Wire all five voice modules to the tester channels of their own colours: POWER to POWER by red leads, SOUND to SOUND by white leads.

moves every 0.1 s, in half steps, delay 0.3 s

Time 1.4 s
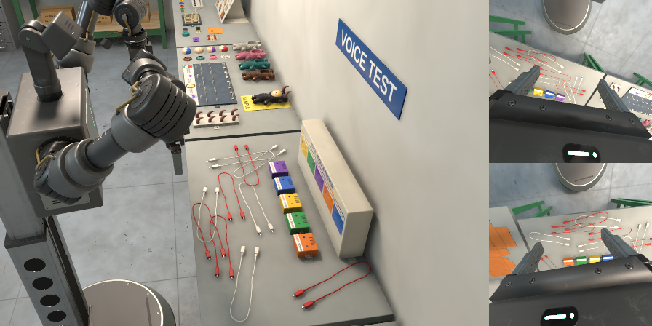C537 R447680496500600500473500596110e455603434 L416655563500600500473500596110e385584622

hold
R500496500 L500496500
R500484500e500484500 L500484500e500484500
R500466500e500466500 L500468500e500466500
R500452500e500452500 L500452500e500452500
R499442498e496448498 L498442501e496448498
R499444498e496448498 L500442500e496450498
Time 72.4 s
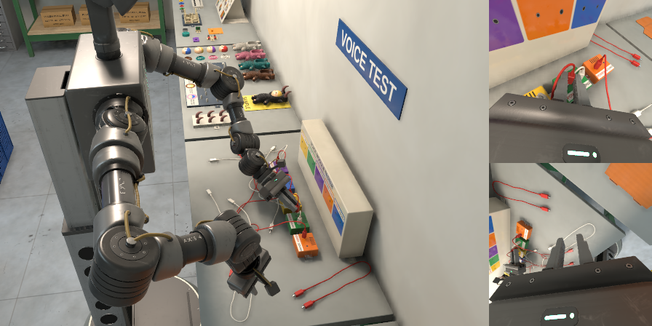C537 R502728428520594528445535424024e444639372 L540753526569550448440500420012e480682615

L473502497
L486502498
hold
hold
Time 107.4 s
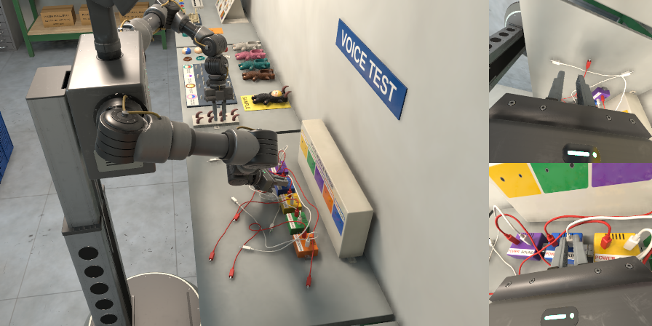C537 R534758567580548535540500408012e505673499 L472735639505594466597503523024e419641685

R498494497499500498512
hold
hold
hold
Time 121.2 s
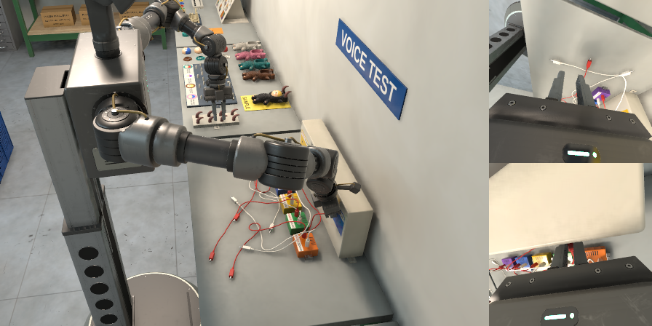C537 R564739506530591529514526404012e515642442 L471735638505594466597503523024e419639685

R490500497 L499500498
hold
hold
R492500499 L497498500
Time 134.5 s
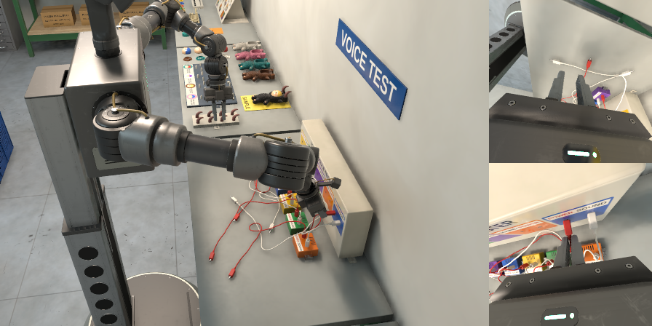C537 R557739505544588518515513402006e515642442 L471735638505594466597503523024e420639685

R552498507
R555500508
hold
R546500506 L511506502
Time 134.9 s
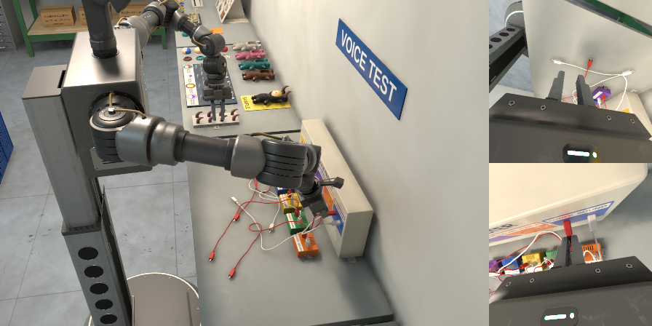C537 R558739505541589518515513402005e515642443 L470734638505594466597503522024e420639685

R527500503
R514500502
R504500499
R503500500
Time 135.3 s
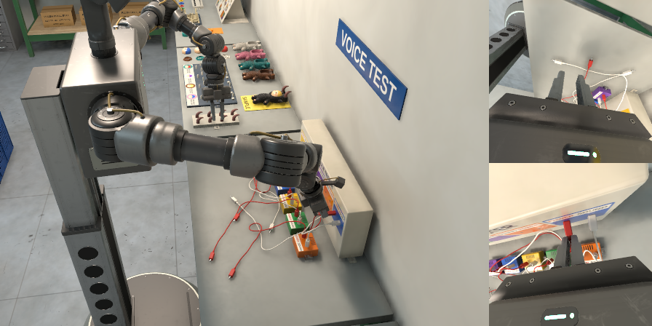C537 R558739505539590518515513402005e515642444 L470734638505594466597503522024e419639685

R501500502
hold
R503500500 L502500499
hold
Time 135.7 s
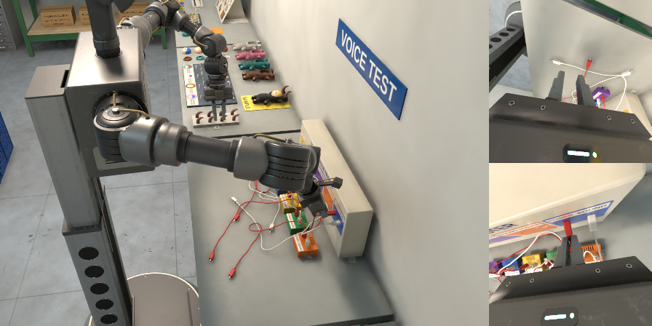C537 R558739505544588518515513402005e515642442 L471735638505594466597503523024e419639685

R502500499500500500519
R501500502
hold
hold
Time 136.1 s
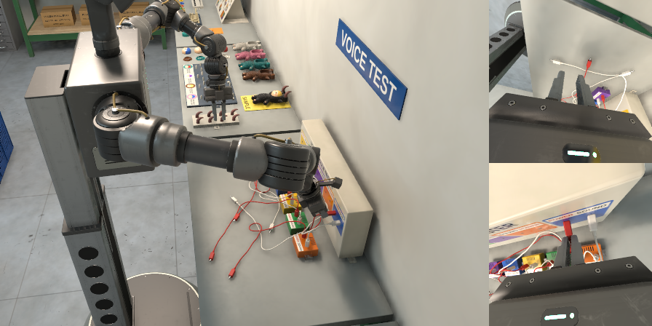C537 R558739505544588518515513402005e515643442 L471735638505594466597503523024e420639685

hold
hold
R496496498
R479468491501504502500
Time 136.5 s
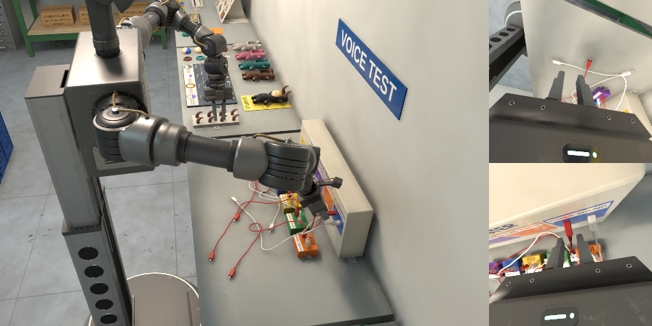C537 R558739505544588518514513402024e515643442 L471735638505594466597503523024e420639685

R457438481502512506500e499450478
R428430468505542521500e498440487
R402446454505576535500e500448503 L498498501
R381466447503598539500e503462518
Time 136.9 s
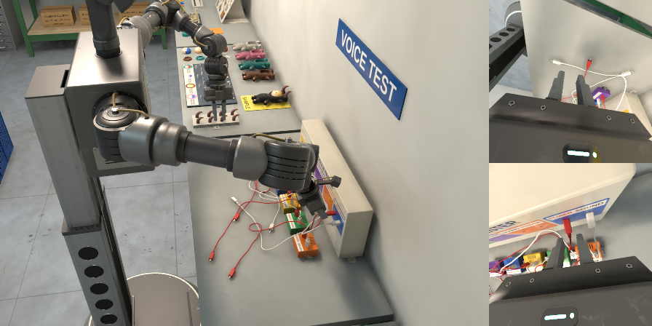C537 R556736504544588518513514402024e515641441 L471735638505594466597503522024e420639685

R375488441498602536500e505478524
R371510439494602529500e506486530
R373522438490600524500e507486541
R374542440484598519500e511508544
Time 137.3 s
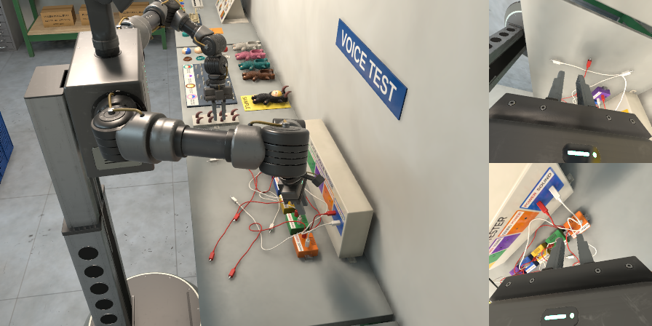C537 R536726496529596503461515409024e514631440 L471735638505594466597503522024e420639685

R378554442479596515500e512522555
R384570447475594510500e511550561
R393584449472592505500e508576553
R404596455470586502500e503598549
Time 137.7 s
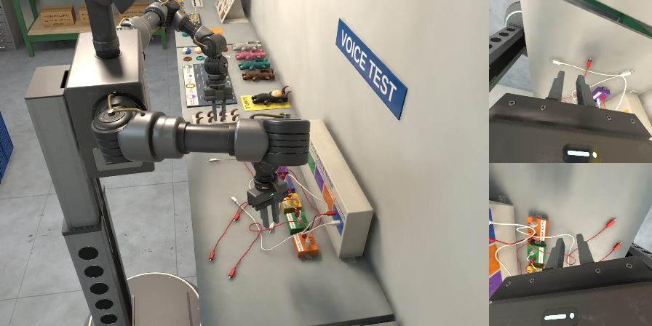C537 R512732484510598483412501453024e516630446 L471735638505594466597503522024e419639685

R422598462469578498500
R445590475473560497500
R467572484480542497500
R485542493489522498500
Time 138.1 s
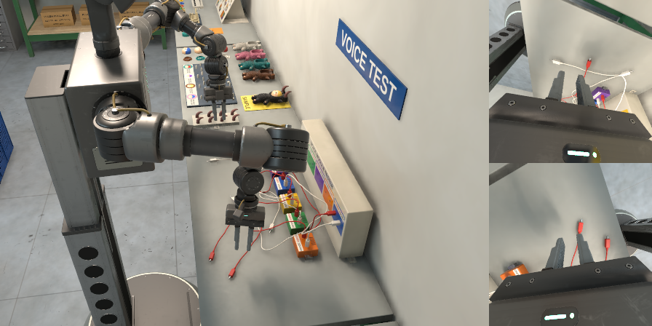C537 R493746476493594466400494506024e517643456 L471735639505594466597503523024e419639685

hold
hold
hold
R499518498
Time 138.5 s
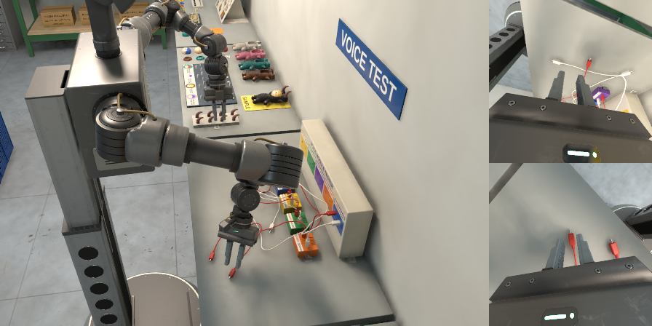C537 R486761472482588457408500538024e516658462 L471735638505594466597503523024e419639685

R499534498500502500500
R499538498
R502528499
R499518498
hold
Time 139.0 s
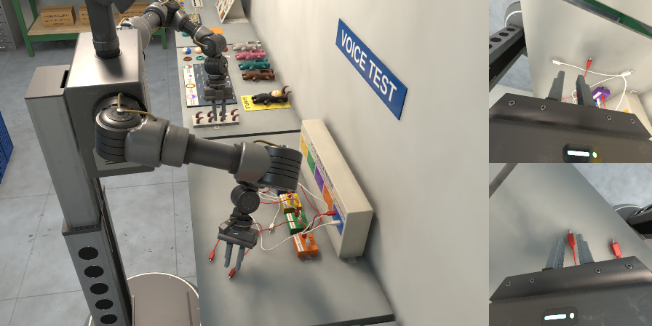C537 R485764472482588457408500538024e515661462 L471735638505594466597503523024e419639685

hold
R500498500502500499476
hold
hold
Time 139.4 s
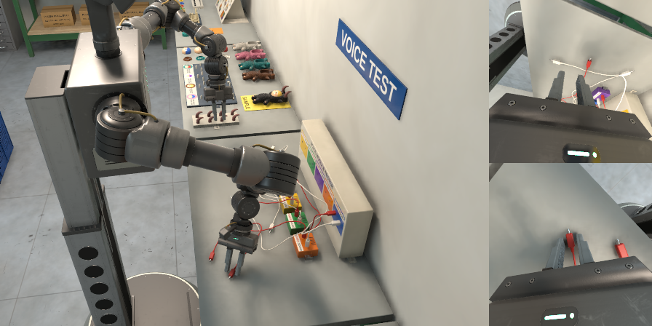C537 R485768472482588457408500539024e514664462 L471735638505594466597503523024e419639685

hold
hold
hold
hold
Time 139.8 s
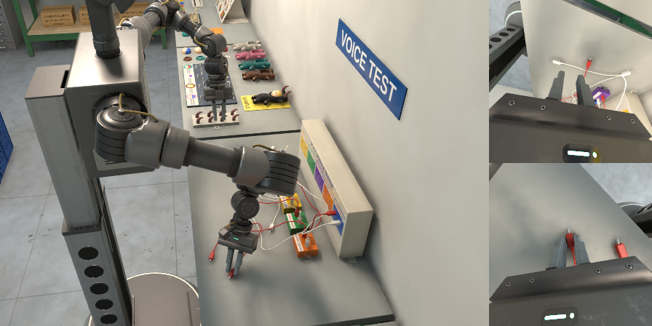C537 R485768472482589457408500539012e514664462 L471735638505594466597503523024e419639685

R500500500
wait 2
R503464505
R511426512501496502500
R525392524514478502500e519404489
R534384537525458504500e517386478
R546384551537436503500e511382470
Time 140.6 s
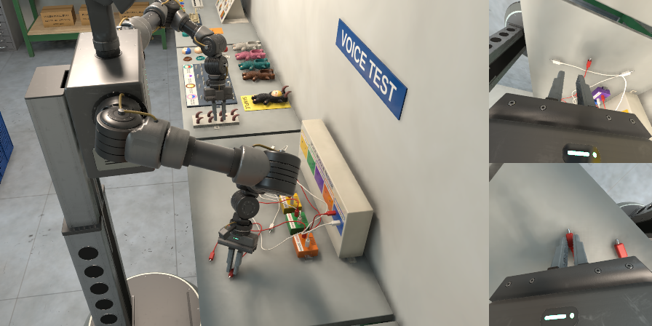C537 R485766472482589457408500539012e515663462 L471735638505594466597503523024e419639685

R554396562540422501500
R566414569541410496500
R575434574539406489500
R586458576536406482500
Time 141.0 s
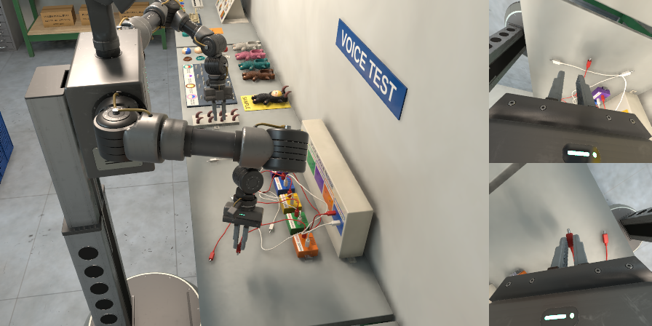C537 R492744479490594467401495514012e518642458 L471735639505594466597503522024e419639685

R595472579531404475500e491486453
R607490579527406469500e493510459
R613504577521408463500e493526459
R620518569517414458500e494542460
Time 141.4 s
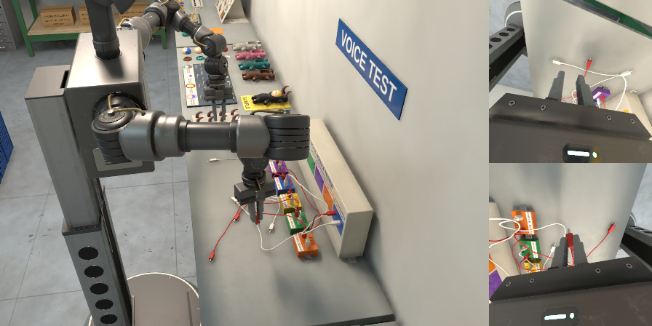C537 R506730493509599493412505453012e516629449 L471735638505594466597503522024e419639685

R622526561514422458500
R620532552510432459500
R613536542507442458500
R592532530506458467500
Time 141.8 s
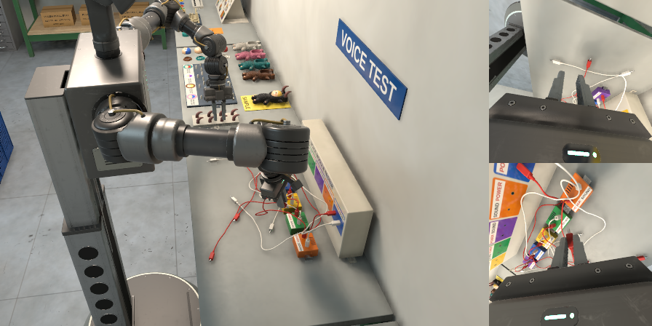C537 R525729507525595517453527416012e515633442 L471735638505594466597503523024e419639685

R570528519503472476500
R541518510501486487500
hold
hold
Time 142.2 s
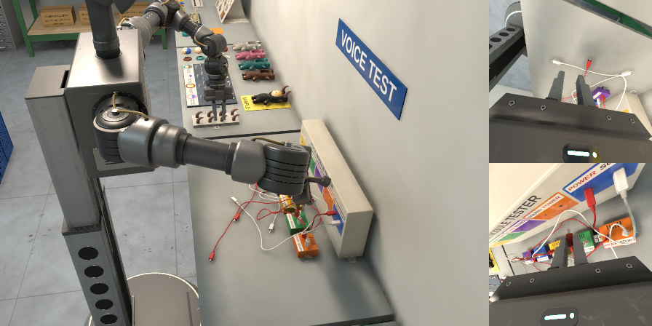C537 R549736517539584537506538408012e514643439 L471735638505594466597503523024e419639685

hold
hold
hold
R507500500e502496506
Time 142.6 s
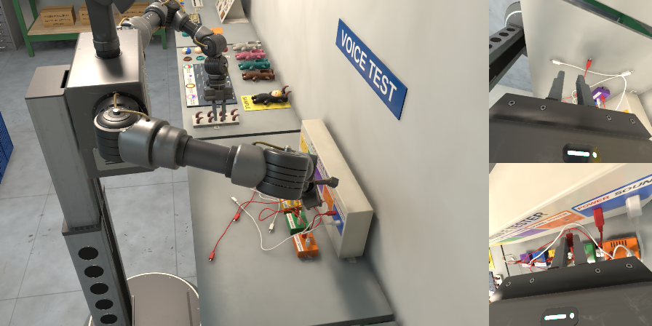C537 R555738519541582540514538409012e514646439 L471735638505594466597503523024e419639685

R516500501e503494508
R520498503e504494512
R518500502
R516498501
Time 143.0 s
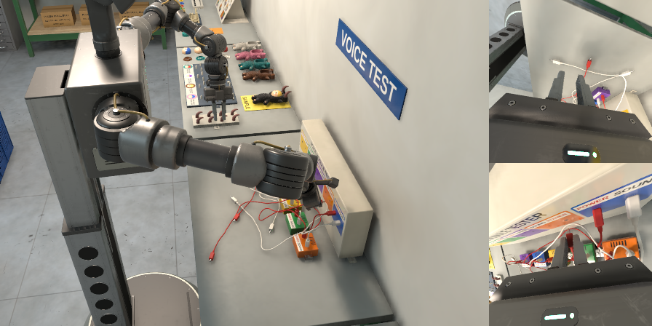C537 R556738518541582540513538409012e514646439 L471735638505594466597503523024e419639685

R516500501
R518500502
R521500502
R527498503
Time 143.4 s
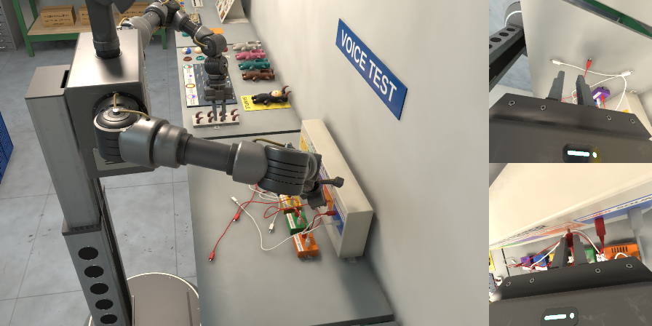C537 R559738519541582540513538409012e515645441 L471735638505594466597503523024e419639685

R534498503
R542498504
R542498504
R542498504
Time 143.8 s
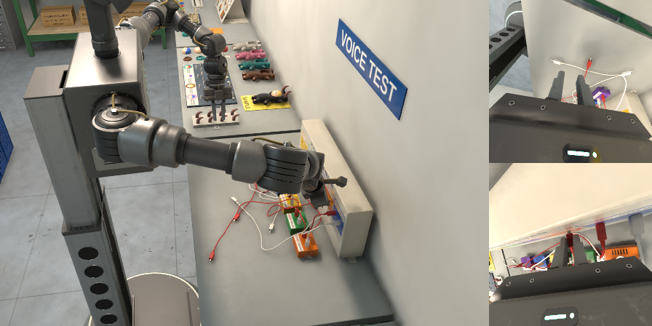C537 R561738519539583540514538409012e515645443 L471735638505594466597503522024e419639685

R540498504
R517498500
R496498498
R492498499
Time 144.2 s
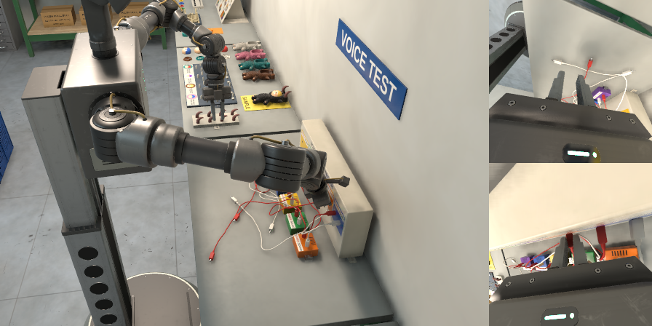C537 R561738519537584540514538408012e515646444 L470734638505594466597503522024e419639685

R492498499
hold
hold
hold
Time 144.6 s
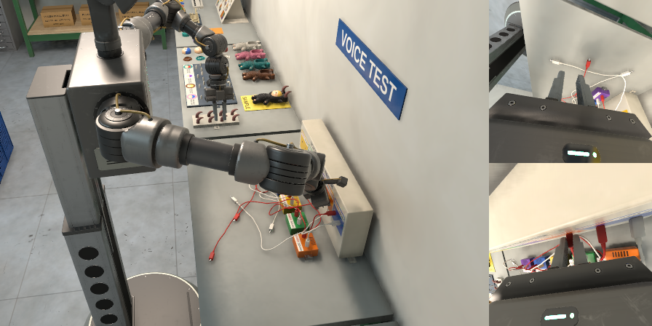C537 R561738519541582540513538408012e515646442 L472735639504594466597504523024e419639685

R493498497500500500512
hold
hold
hold
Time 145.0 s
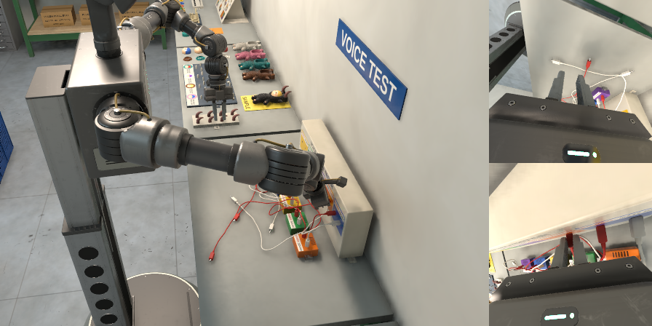C537 R561738519541582540513538408012e515646442 L472735639505594466597503523024e419639685

R497498500
hold
R491484494500500503500
R472456478501504504500
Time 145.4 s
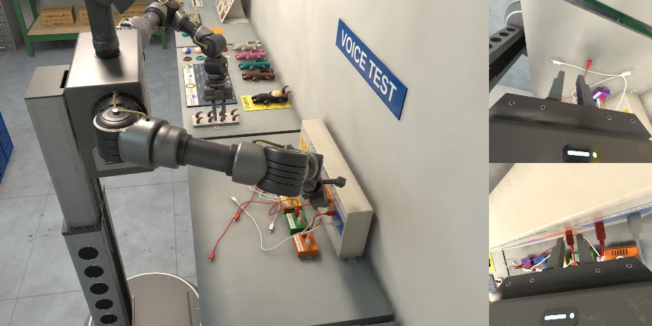C537 R560738519541582540513538409024e515646442 L471735638505594466597503522024e419639685

R440438464499520516500e494440467
R404444455494546533500e497434490
R380460455490566544500e504436519
R367478457487576544500e509448540
